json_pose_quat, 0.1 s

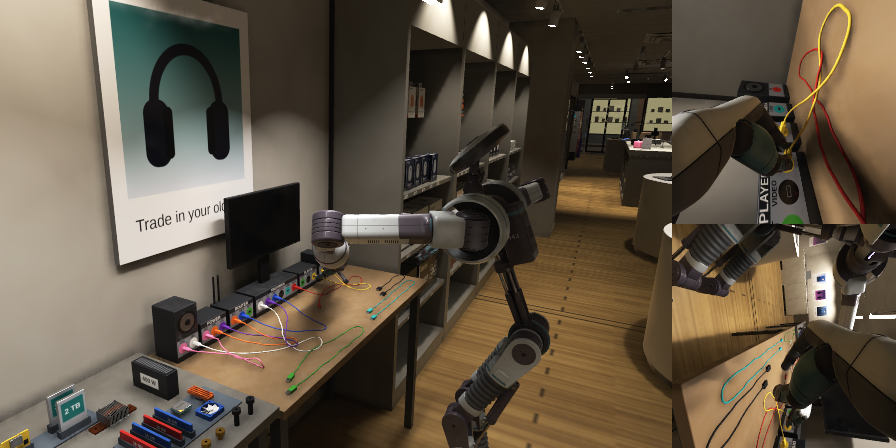R 418 -342 138, 61 44 -66, -50 86 12, 16, tips 21 33 153, 23 84 155, 9 54 92. L 809 -47 61, 77 -5 -64, -6 99 -15, 3, tips 19 -41 155, 24 -72 157, 9 -56 79. Base. Camera -318 1760 835, 49 -84 -24, -86 -50 1
{"right": {"position": [0.418, -0.342, 0.138], "rotation": [0.379, -0.214, 0.886, 0.157], "gripper": 0.016, "thumb": [0.021, 0.033, 0.153], "index": [0.023, 0.084, 0.155], "middle": [0.009, 0.054, 0.092]}, "left": {"position": [0.809, -0.047, 0.061], "rotation": [0.420, -0.059, 0.904, -0.055], "gripper": 0.003, "thumb": [0.019, -0.041, 0.155], "index": [0.024, -0.072, 0.157], "middle": [0.009, -0.056, 0.079]}, "base": [0.000, 0.000, 0.000]}

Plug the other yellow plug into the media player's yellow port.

{"right": {"position": [0.417, -0.342, 0.137], "thumb": [0.021, 0.032, 0.153], "middle": [0.009, 0.054, 0.093]}, "left": {"position": [0.810, -0.046, 0.061], "rotation": [0.420, -0.059, 0.904, -0.056], "gripper": 0.000, "thumb": [0.022, -0.057, 0.151], "index": [0.027, -0.056, 0.152]}}
